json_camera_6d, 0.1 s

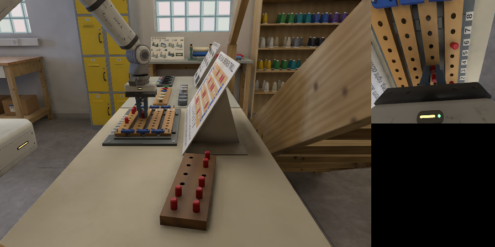R -164 -36 970, 1 94 35, -100 0 2, 13. Camera 348, -1 -94 -35
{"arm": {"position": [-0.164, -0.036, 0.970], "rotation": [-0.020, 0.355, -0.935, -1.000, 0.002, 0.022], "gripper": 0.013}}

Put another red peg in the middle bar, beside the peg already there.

{"arm": {"position": [-0.164, -0.035, 0.970], "rotation": [-0.020, 0.354, -0.935, -1.000, 0.002, 0.022], "gripper": 0.028}}
